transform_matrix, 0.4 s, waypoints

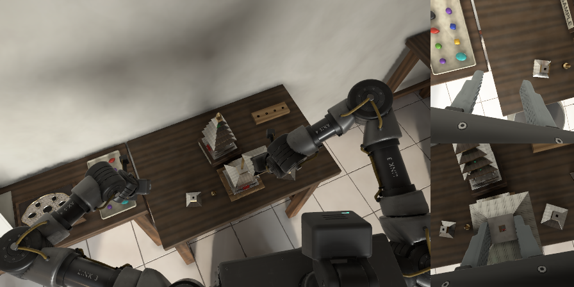R 497 -32 1080, 50 11 -86, 22 -98 1, 33. L 475 400 1052, 35 -7 -94, -21 -98 0, 52. Base. Camera 39 190 2095, 47 -6 -88, -17 -99 -2
right matrix: 0.836 0.221 0.503 0.497 0.193 -0.975 0.109 -0.032 0.515 0.006 -0.857 1.080; gripper: 0.033
left matrix: 0.914 -0.211 0.346 0.475 -0.197 -0.978 -0.074 0.400 0.354 -0.001 -0.935 1.052; gripper: 0.052
base: 0.000 0.000 0.000

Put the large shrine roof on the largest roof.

right matrix: 0.832 0.242 0.499 0.483 0.206 -0.970 0.126 -0.003 0.515 -0.002 -0.857 1.065; gripper: 0.000
left matrix: 0.914 -0.211 0.346 0.476 -0.198 -0.977 -0.073 0.399 0.353 -0.002 -0.935 1.052
base: 0.000 0.000 -0.001
